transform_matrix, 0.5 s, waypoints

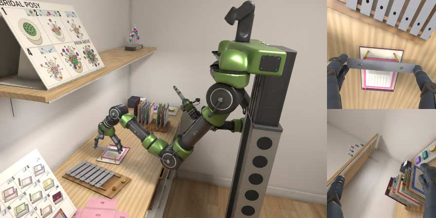R 318 -352 293, 59 -79 17, -35 -43 -83, 126, tips 0 -81 142, 12 80 144, -12 79 143. L 632 53 88, 0 -7 -100, 100 0 0, 126, tips 0 71 146, 12 -72 146, -12 -72 147. Base. Camera 155 1094 760, 17 -92 -36, -98 -20 6
right matrix: -0.733 -0.347 0.585 0.318 -0.429 -0.433 -0.793 -0.352 0.528 -0.832 0.168 0.293; gripper: 0.126; thumb: 0.000 -0.081 0.142; index: 0.012 0.080 0.144; middle: -0.012 0.079 0.143
left matrix: 0.000 1.000 -0.003 0.632 0.997 -0.001 -0.073 0.053 -0.073 -0.003 -0.997 0.088; gripper: 0.126; thumb: 0.000 0.071 0.146; index: 0.012 -0.072 0.146; middle: -0.012 -0.072 0.147
base: 0.000 0.000 0.000

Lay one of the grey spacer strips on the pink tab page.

right matrix: -0.728 -0.351 0.590 0.319 -0.437 -0.426 -0.792 -0.352 0.529 -0.834 0.157 0.292; index: 0.012 0.080 0.143; middle: -0.012 0.080 0.143
left matrix: -0.007 1.000 0.001 0.631 0.993 0.007 -0.121 0.051 -0.121 0.000 -0.993 0.064; gripper: 0.111; thumb: 0.000 0.063 0.148; index: 0.012 -0.065 0.148; middle: -0.012 -0.065 0.149
base: 0.000 -0.001 0.000
